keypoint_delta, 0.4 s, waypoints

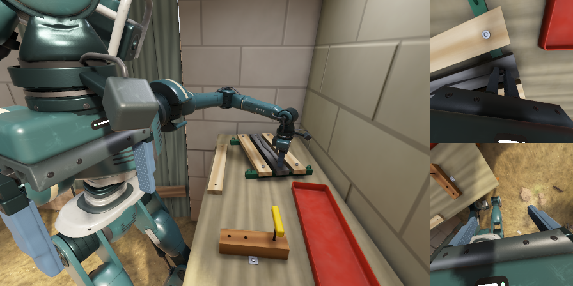R -116 161 171, 0 100 0, -42 0 -91, 110. L 283 437 763, 0 100 1, -43 1 -90, 12. Base. Camera 1322, 0 41 91, 100 0 0

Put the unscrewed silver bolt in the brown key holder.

R500501500 L500500500516500509484500491 B499500500
